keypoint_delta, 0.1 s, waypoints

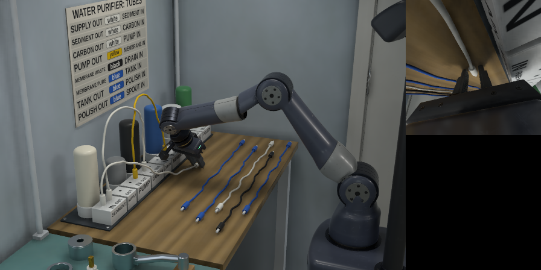R -21 710 1701, 35 82 45, -80 0 61, 26. Base. Camera 1526, 0 34 94, 100 0 0

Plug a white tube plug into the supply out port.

R500500499481499515519499487 B500500500
